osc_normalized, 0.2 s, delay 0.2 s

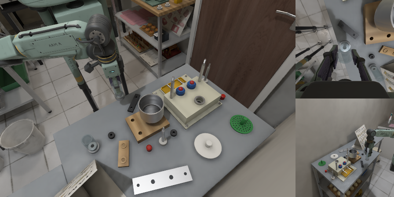R 525 -2 133, -4 1 -100, 98 -20 -4, 39. Base. Camera 990 -92 609, -56 27 -78, 50 86 -6

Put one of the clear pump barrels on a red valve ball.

[0.099, 0.320, 0.075, 0.000, 0.000, 0.000, 0.50, 0.000, 0.000, 0.000]
